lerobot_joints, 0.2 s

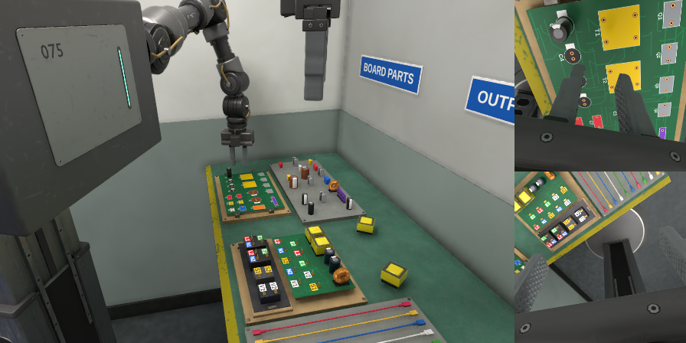R joints 151 -7 -132 96 -30 55 -159, 456 7 490, 0 0 -100, 0 -100 0, 110. L joints -7 107 -64 110 -18 -3 10, 167 639 90, 0 1 -100, 100 2 0, 32. Torso joints 838. Base. Camera 473 -439 564, -20 89 -42, 98 20 -3
{"right_j1.pos": 151.2, "right_j2.pos": -7.4, "right_j3.pos": -132.0, "right_j4.pos": 96.1, "right_j5.pos": -29.6, "right_j6.pos": 55.2, "right_j7.pos": -158.9, "right_grip.pos": 100, "left_j1.pos": -7.5, "left_j2.pos": 107.1, "left_j3.pos": -63.8, "left_j4.pos": 110.2, "left_j5.pos": -17.6, "left_j6.pos": -2.6, "left_j7.pos": 9.9, "left_grip.pos": 29, "t1.pos": 838.3, "forward.pos": 0.0, "left.pos": 0.0, "turn_left.pos": 0.0}

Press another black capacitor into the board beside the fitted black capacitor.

{"right_j1.pos": 151.2, "right_j2.pos": -7.4, "right_j3.pos": -132.0, "right_j4.pos": 96.2, "right_j5.pos": -29.6, "right_j6.pos": 55.1, "right_j7.pos": -158.8, "right_grip.pos": 100, "left_j1.pos": -9.2, "left_j2.pos": 104.5, "left_j3.pos": -51.9, "left_j4.pos": 111.4, "left_j5.pos": -27.6, "left_j6.pos": -4.9, "left_j7.pos": -10.2, "left_grip.pos": 29, "t1.pos": 838.3, "forward.pos": 0.0, "left.pos": 0.0, "turn_left.pos": 0.0}
